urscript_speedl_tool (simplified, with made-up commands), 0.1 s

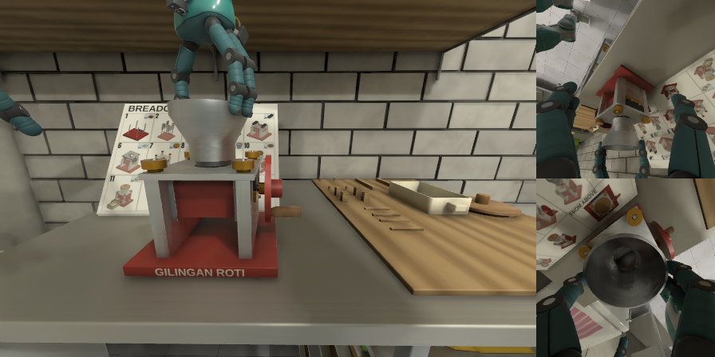R -86 -38 278, 0 100 -1, 85 0 -52, 102, tips 0 -61 146, 12 59 147, -12 58 147. L -253 -12 166, 34 91 24, -57 0 82, 126, tips 0 75 146, 12 -74 146, -12 -74 147. Base. Head -20 14. Camera 184, 0 24 97, 100 0 0

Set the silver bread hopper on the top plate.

right: speedl(in_tool([0.001, -0.001, 0.024, 0.00, 0.00, 0.00]), a=5)
right: rq_move(78)
right: set_thumb([0.000, 0.000, 0.000])
right: set_index([0.000, 0.000, 0.000])
right: set_middle([0.000, 0.000, 0.000])
left: speedl(in_tool([0.000, 0.000, 0.000, 0.00, 0.00, 0.00]), a=5)
left: rq_move(0)
left: set_thumb([0.000, 0.000, 0.000])
left: set_index([0.000, 0.000, 0.000])
left: set_middle([0.000, 0.000, 0.000])
set_base([0.000, 0.000, 0.00])
set_head([0.00, 0.00])
